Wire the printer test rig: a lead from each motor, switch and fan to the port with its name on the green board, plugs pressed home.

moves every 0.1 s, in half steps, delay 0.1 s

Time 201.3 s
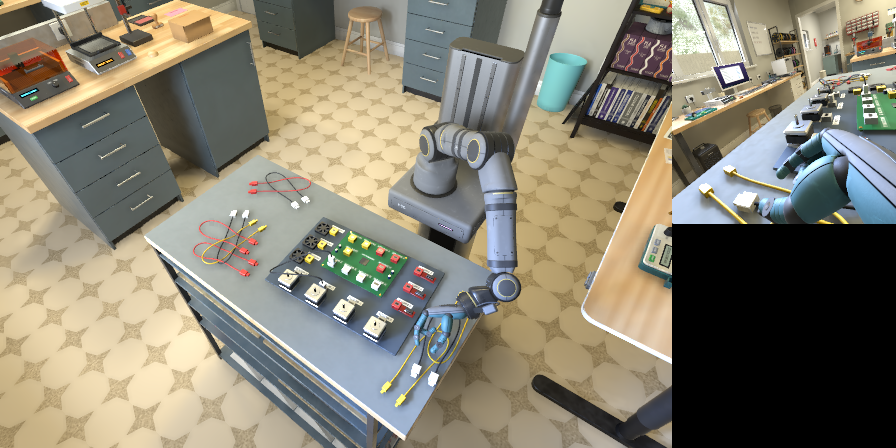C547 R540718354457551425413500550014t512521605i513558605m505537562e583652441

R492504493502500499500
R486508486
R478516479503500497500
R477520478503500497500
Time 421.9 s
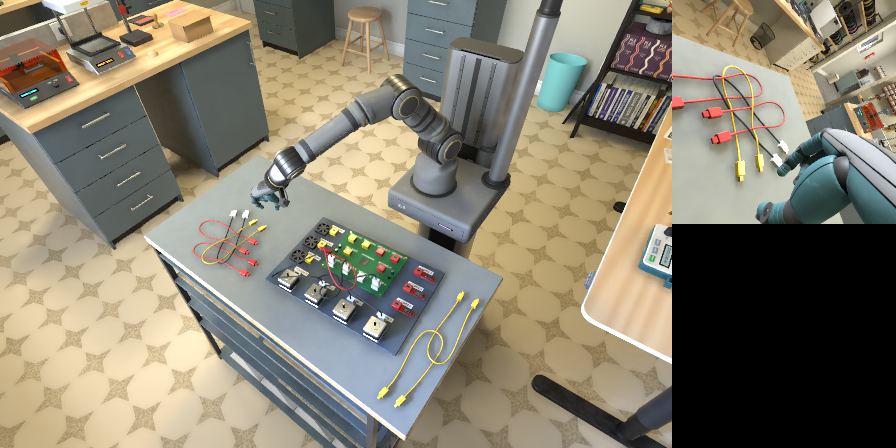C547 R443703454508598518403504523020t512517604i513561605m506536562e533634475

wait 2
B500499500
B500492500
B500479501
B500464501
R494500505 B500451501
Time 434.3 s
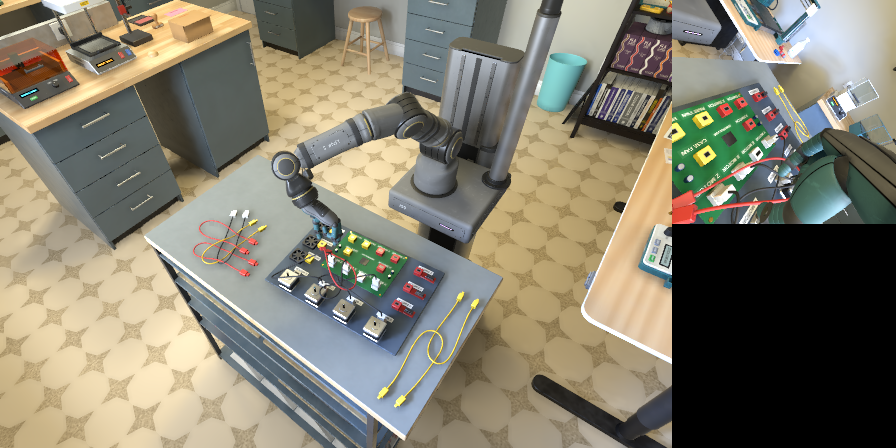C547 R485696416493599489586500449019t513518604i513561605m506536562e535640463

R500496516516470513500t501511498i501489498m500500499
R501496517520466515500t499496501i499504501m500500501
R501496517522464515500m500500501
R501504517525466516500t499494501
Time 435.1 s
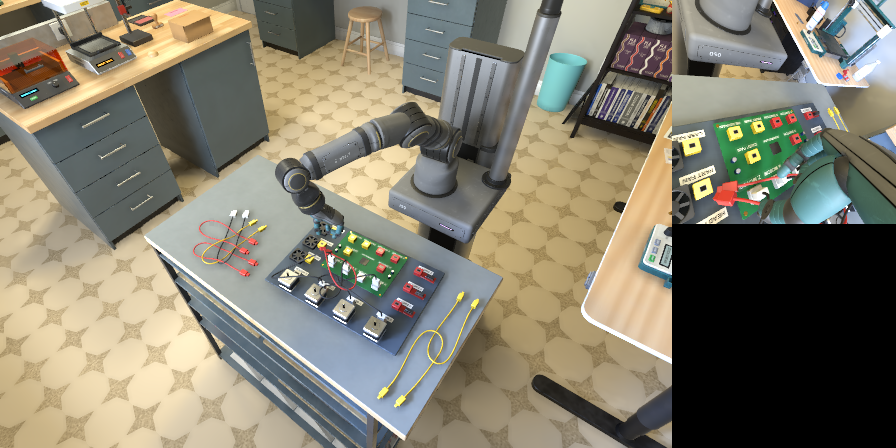C547 R485699423475596511596526490016t512519604i513560605m505536562e538643456

R500536510519486511500
R499522506511492507500
hold
hold
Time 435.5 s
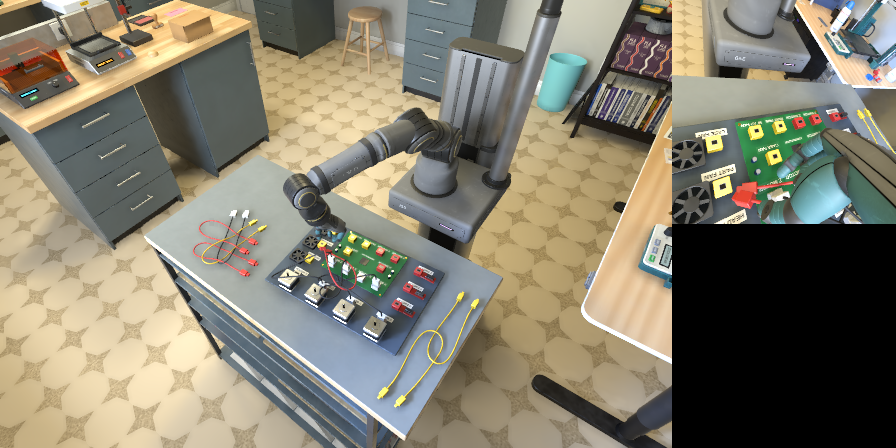C547 R485704424469594517595531499016t512519604i513560605m505536562e540644454

hold
R495510504
R491522507501498502500
R483538511
R482544512502498503500
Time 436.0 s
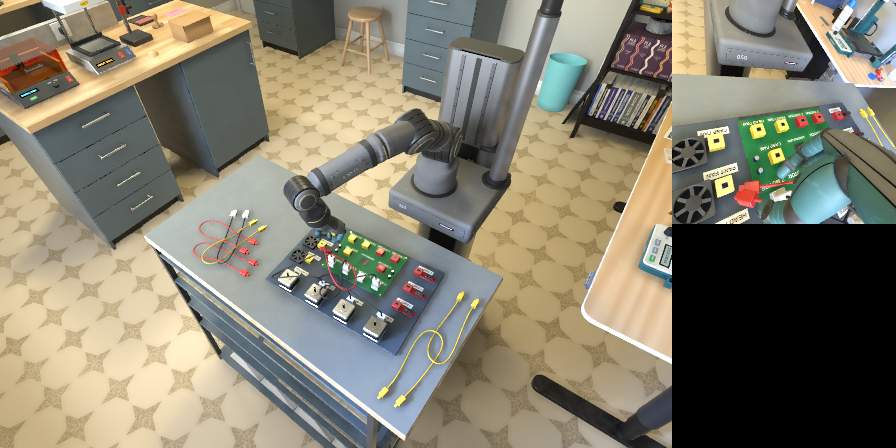C547 R484706424469593518595532499016t512519604i513560605m505536562e540645454

R485544510e493520485
R489538506e499518486
R494528502e500516487
R497520502
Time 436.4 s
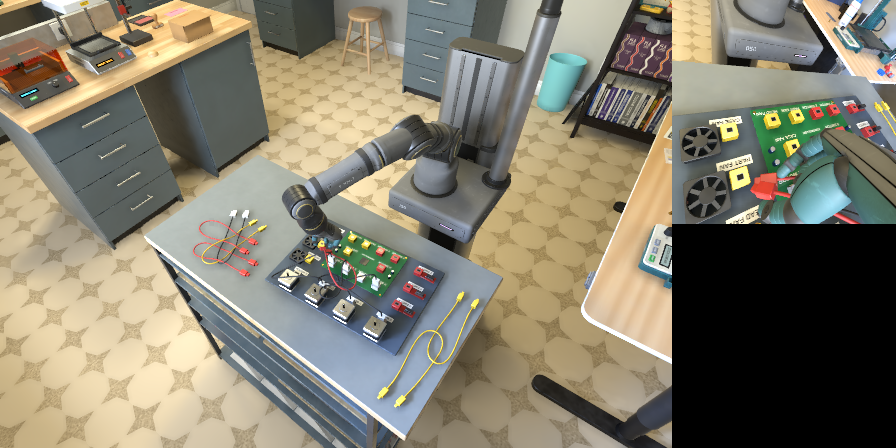C547 R481714426468593518595533501016t512519604i513560605m505536562e539648452

hold
R500504500
hold
hold
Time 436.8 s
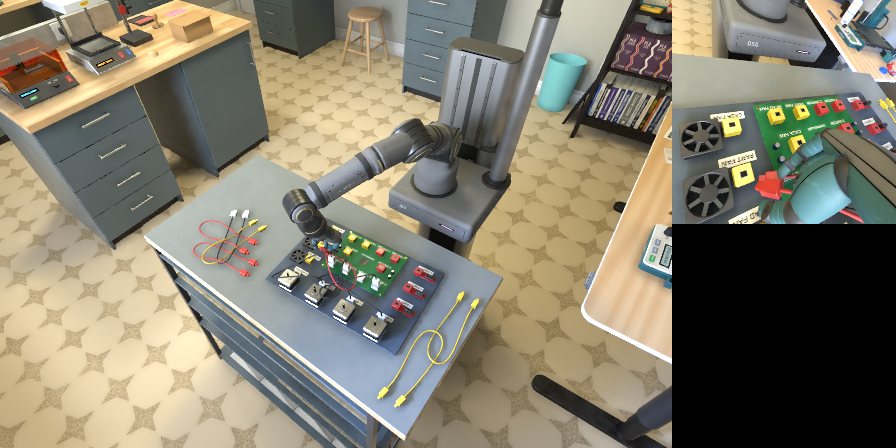C547 R481716426468593518594533501016t512519604i513560605m505536562e539649451

hold
hold
Rt500501500
Rt500505500i500496500
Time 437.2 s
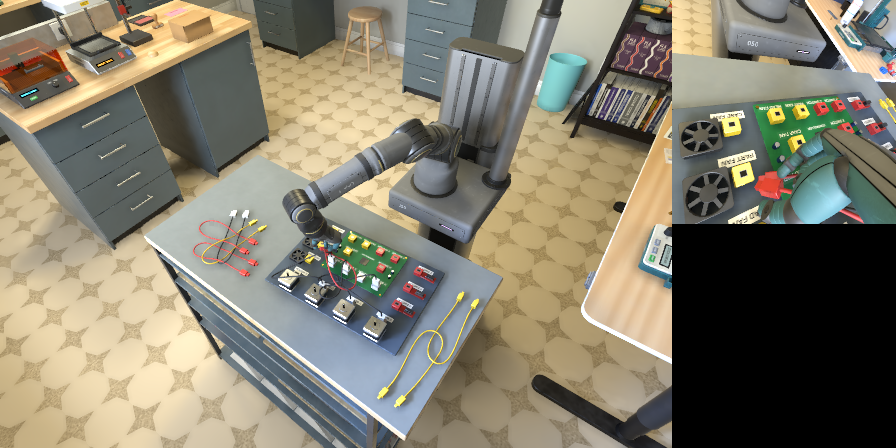C547 R481716426468593518594533501016t512519604i513560605m505536562e539649451

hold
Ri500496500
Rt500504500i500495500
hold
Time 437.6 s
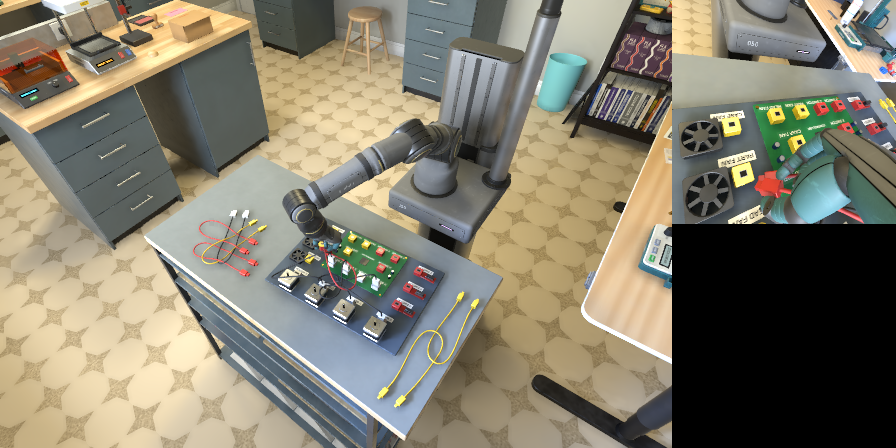C547 R481716426468593518594533501010t512523604i513557605m505536562e539649451

Rt500503500i500495500
Rt500503500i500495500
Rt500503500i500495500
Rt500499500i500499500
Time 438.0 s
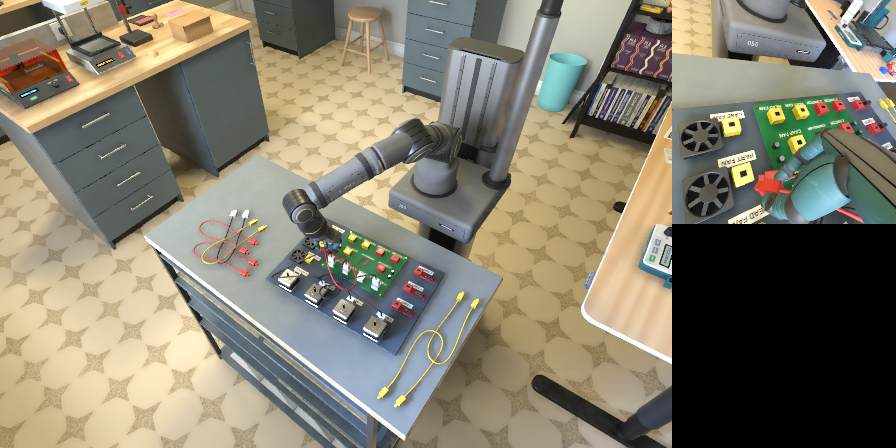C547 R481716426468593518594533501005t513526604i513552605m505536562e539649451

Rt501505499i501494498m500500499
Rt501510497i502490496m500500497
Rt501514495i502488495
R500494500m500500497
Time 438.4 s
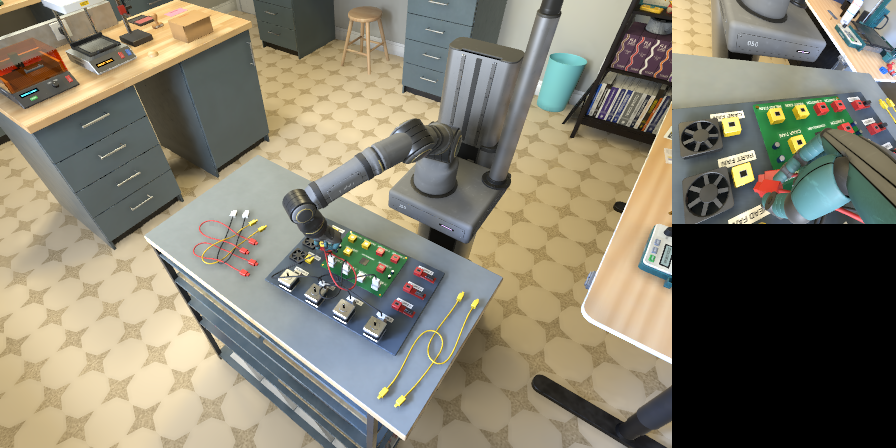C547 R481716426468593518594533501004t513527604i513549605m505537561e539649451

R500486500t501514496i502488496m500500497
R502468493
R506454488m500500497
R508446481t501512496
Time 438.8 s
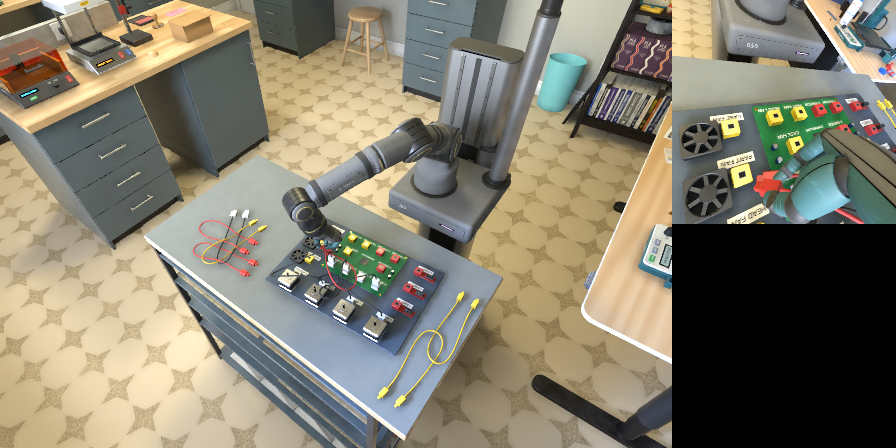C547 R481713426468593518594533501002t513528604i513550605m505537558e539648451

R509450480
R508466484m500500498
R504482492
hold
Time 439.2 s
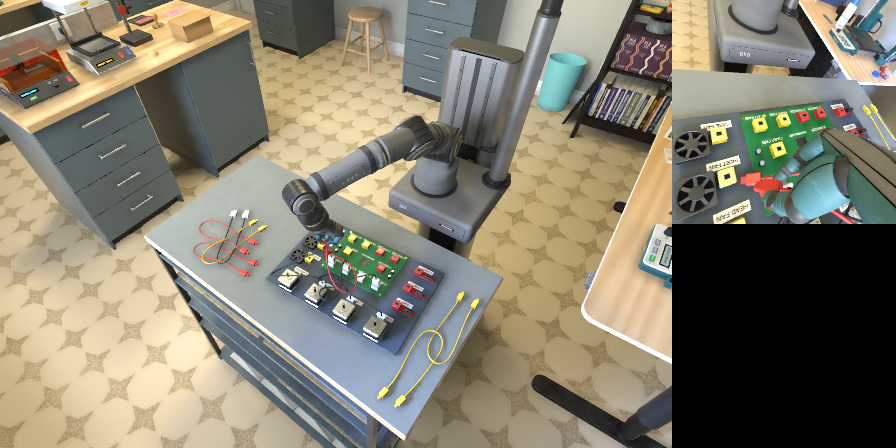C547 R483706422467593518594533501003t513528604i514550605m505537556e539648451

Rt502512496i502487495m500500498
hold
Rt502513496i502486495m500501498
R502494493496498498500t502518493i503482492
